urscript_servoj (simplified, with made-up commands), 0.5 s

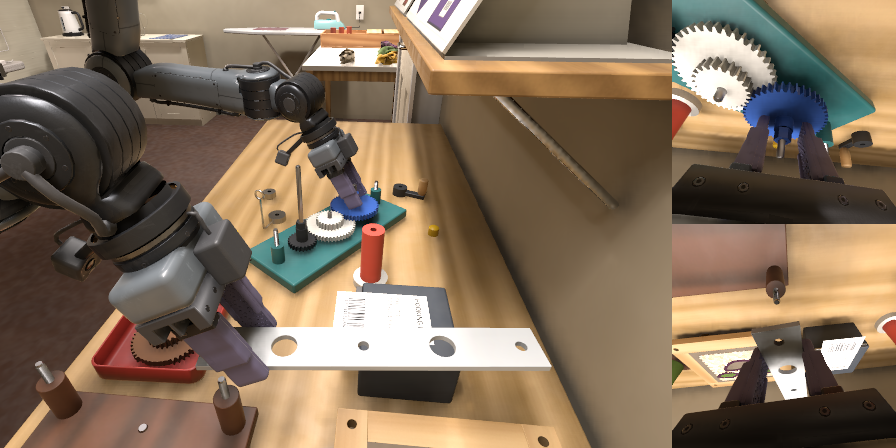R joints -32 5 -5 135 -3 -78 5, 329 -212 144, 41 4 -91, -10 99 0, 42. L joints -22 8 -5 115 -12 -62 11, 401 213 66, 49 -8 -87, 16 99 0, 36. Torso joints 786. Base. Camera 422 -420 409, -8 84 -54, 100 9 0
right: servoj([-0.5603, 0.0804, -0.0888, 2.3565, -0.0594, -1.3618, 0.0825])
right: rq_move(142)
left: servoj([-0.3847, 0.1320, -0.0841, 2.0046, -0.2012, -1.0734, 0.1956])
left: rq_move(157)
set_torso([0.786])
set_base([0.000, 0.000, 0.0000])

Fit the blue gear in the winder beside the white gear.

right: servoj([-0.2855, 0.3424, -0.5576, 2.3236, -0.1586, -1.4828, 0.4197])
right: rq_move(169)
left: servoj([-0.3854, 0.1304, -0.0807, 2.0101, -0.2057, -1.0793, 0.1964])
set_base([0.000, 0.000, 0.0001])
